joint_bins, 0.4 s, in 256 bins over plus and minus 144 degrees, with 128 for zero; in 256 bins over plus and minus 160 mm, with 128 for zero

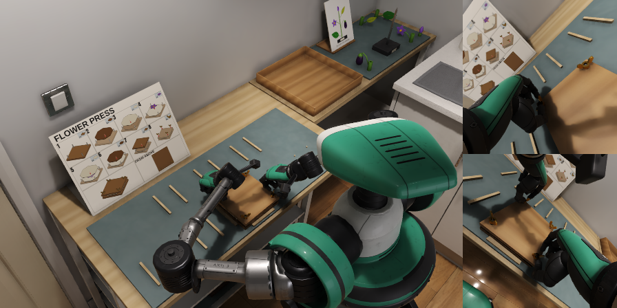R joints 69 49 -80 140 34 -89 78, 373 -67 60, -1 0 -100, 99 14 -1, 11, tips 17 29 106, 17 66 108, 7 43 74, -10 40 66, -21 39 60. L joints 83 42 -88 113 44 -73 69, 504 67 50, -1 1 -100, -99 14 1, 7, tips 18 -31 106, 18 -63 107, 6 -43 74, -10 -40 66, -21 -39 60. Torso joints 254. Base. Camera -199 653 1173, 52 -48 -71, -68 -73 0

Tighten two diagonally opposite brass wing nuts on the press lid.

133 137 127 123 151 153 84 29 128 128 128 128 128 128 128 128 128 128 128 128 128 128 128 131 131 126 121 157 146 77 18 128 128 128 128 128 128 128 128 128 128 128 128 128 128 128 128 128 128 128
